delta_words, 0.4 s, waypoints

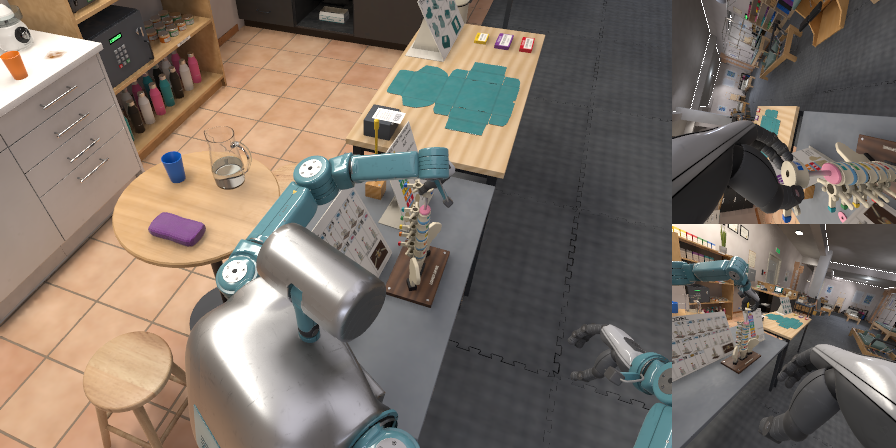R 419 870 493, -43 88 22, 29 -9 95, 53, tips 15 12 125, 24 81 125, 6 81 125. L 213 905 1024, -32 89 33, -71 0 -71, 33, tips 15 -22 124, 24 -70 125, 6 -71 125. Base. Camera 1988, -3 71 70, 100 4 0

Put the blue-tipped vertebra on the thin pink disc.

R close 1t500500500i500500500m500499500 L down 42 tipaway 0 close 15t501492499i500503499m500504499 B500500500
